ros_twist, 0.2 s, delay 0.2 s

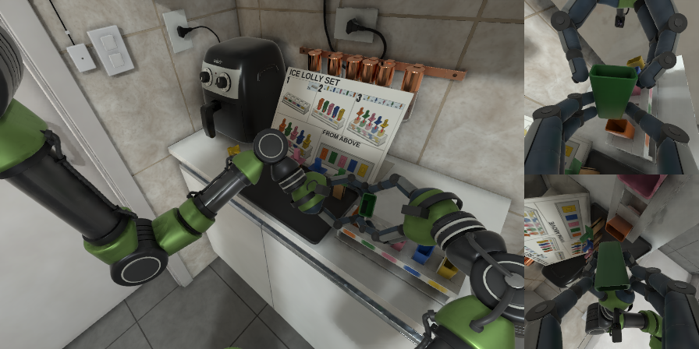R 549 6 1096, 3 83 -56, -66 -40 -63, 54, tips 0 -36 145, 12 35 147, -12 35 147. L 562 37 1060, 72 -62 -33, -64 -40 -66, 36, tips 0 25 145, 12 -28 146, -12 -26 146. Base. Camera 218 -169 1489, 36 66 -66, 83 -54 -9

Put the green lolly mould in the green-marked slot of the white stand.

right_twist: {linear: {x: 0.000, y: 0.000, z: 0.000}, angular: {x: 0.00, y: 0.00, z: 0.00}}
right_gripper: {position: 0.039}
right_thumb: {thumb_x: 0.000, thumb_y: 0.014, thumb_z: 0.000}
right_index: {index_x: 0.000, index_y: -0.018, index_z: 0.000}
right_middle: {middle_x: 0.000, middle_y: -0.014, middle_z: 0.000}
left_twist: {linear: {x: 0.000, y: 0.000, z: 0.000}, angular: {x: 0.00, y: 0.00, z: 0.00}}
left_gripper: {position: 0.021}
left_thumb: {thumb_x: 0.000, thumb_y: 0.000, thumb_z: 0.000}
left_index: {index_x: 0.000, index_y: 0.000, index_z: 0.000}
left_middle: {middle_x: 0.000, middle_y: 0.000, middle_z: 0.000}
cmd_vel: {linear: {x: 0.000, y: 0.000}, angular: {z: 0.00}}
